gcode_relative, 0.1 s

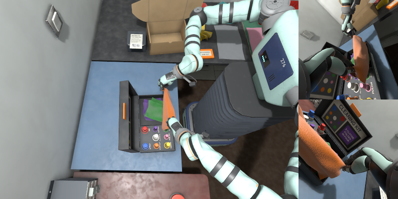R 511 0 127, 10 2 -99, 98 18 11, 0, tips 11 34 105, 19 41 105, 5 37 105. L 486 205 148, 8 -13 -99, -51 85 -15, 0, tips 11 -31 104, 18 -40 105, 4 -34 103. Base. Camera 601 379 870, -2 -39 -92, -100 1 2

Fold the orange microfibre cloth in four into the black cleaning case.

T1 G91 G1 X5.1 Y0.6 Z-2.9 A0.1 B-0.4 C0.0 S0.0
T2 G91 G1 X3.1 Y-0.2 Z-1.3 A0.0 B0.0 C0.0 S0.4
